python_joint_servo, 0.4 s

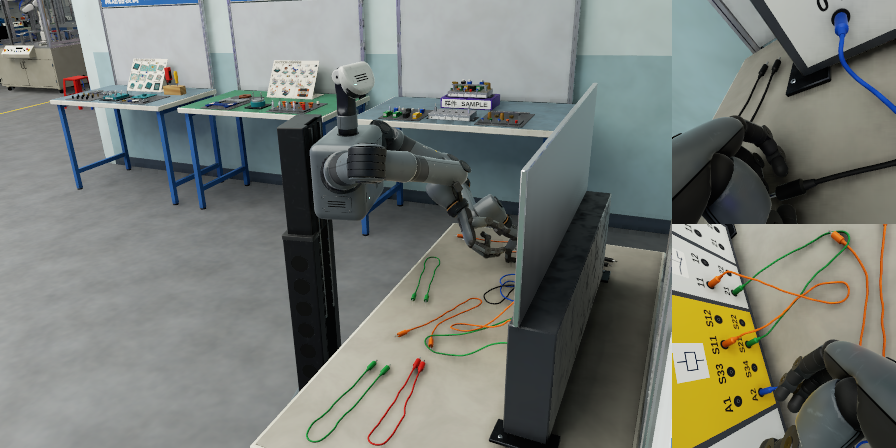R joints 104 83 -104 130 -128 73 56, 543 -234 205, 97 5 -23, -16 -55 -82, 37, tips 17 20 124, 26 73 124, 6 73 125, -13 40 67. L joints 52 36 -73 99 22 -85 97, 592 58 -1, 0 1 -100, -93 -36 -1, 14, tips 17 -25 107, 26 -67 109, 6 -44 75, -13 -41 67. Torso joints 662. Base. Camera 614 -1816 921, -30 87 -39, 95 30 -6
right.servo_j([1.819, 1.448, -1.817, 2.266, -2.239, 1.267, 0.979])
right.gripper.move(0.037)
right.move_thumb(0.017, 0.020, 0.124)
right.move_index(0.026, 0.073, 0.124)
right.move_middle(0.006, 0.073, 0.125)
right.move_ring(-0.013, 0.040, 0.067)
left.servo_j([0.899, 0.631, -1.267, 1.732, 0.391, -1.491, 1.700])
left.gripper.move(0.014)
left.move_thumb(0.017, -0.025, 0.107)
left.move_index(0.026, -0.067, 0.109)
left.move_middle(0.006, -0.044, 0.075)
left.move_ring(-0.013, -0.041, 0.067)
torso.move(0.662)
base.move(0.000, 0.000, 0.000)

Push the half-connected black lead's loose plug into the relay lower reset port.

right.servo_j([1.819, 1.446, -1.817, 2.262, -2.238, 1.266, 0.977])
right.gripper.move(0.036)
left.servo_j([0.897, 0.629, -1.271, 1.726, 0.392, -1.486, 1.699])
left.gripper.move(0.007)
left.move_thumb(0.017, -0.029, 0.107)
left.move_index(0.025, -0.062, 0.109)
left.move_middle(0.006, -0.043, 0.074)
